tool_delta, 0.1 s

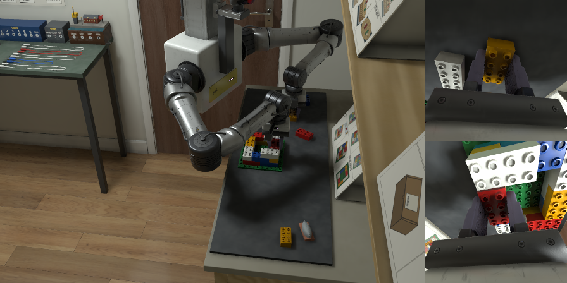R 195 1042 1444, 1 100 0, -98 0 18, 30. L 297 1090 1721, 0 100 0, 100 0 -9, 31. Base. Camera 1119, -2 58 82, 100 3 0

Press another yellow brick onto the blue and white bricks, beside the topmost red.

R500500516500500500491 L500500500500500500490
